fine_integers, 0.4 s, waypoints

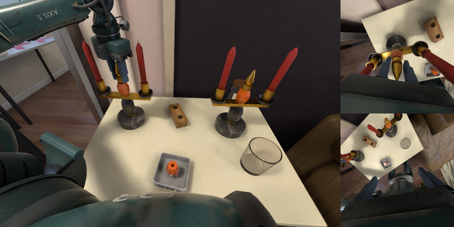R 350 -34 492, 0 0 -100, 0 -100 0, 110. L 408 368 212, 0 -1 -100, -12 -99 1, 34. Base. Head 26 45. Camera 102 35 456, 64 31 -70, 43 -90 0
35027,-3413,49180,31413,9,6,11000,40814,36844,21239,31291,-1894,76,3390,0,0,0,4495,7801

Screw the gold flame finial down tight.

35065,-3403,49165,31411,7,0,11000,40813,36871,21175,28877,12220,36,3390,-24,5,1,4495,7800
